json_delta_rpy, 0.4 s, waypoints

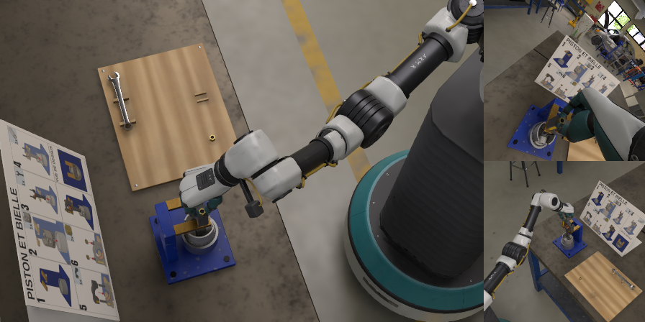R 729 -324 231, 0 0 -100, 81 -59 0, 2, tips 13 34 125, 17 57 125, 7 45 70, -10 40 63, -22 40 57. Base. Camera 1172 132 1751, -34 -28 -90, -67 74 3

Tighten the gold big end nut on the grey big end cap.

{"arm": {"position": {"x": -0.1, "y": 0.5, "z": 0.2}, "grip": 0.09, "thumb": {"thumb_x": 1.6, "thumb_y": -4.6, "thumb_z": 0.1}, "index": {"index_x": -1.4, "index_y": 5.1, "index_z": -0.1}, "middle": {"middle_x": 0.0, "middle_y": -0.1, "middle_z": -0.9}, "ring": {"ring_x": 0.0, "ring_y": 0.1, "ring_z": -0.7}, "little": {"little_x": 0.2, "little_y": 0.0, "little_z": 0.1}}}
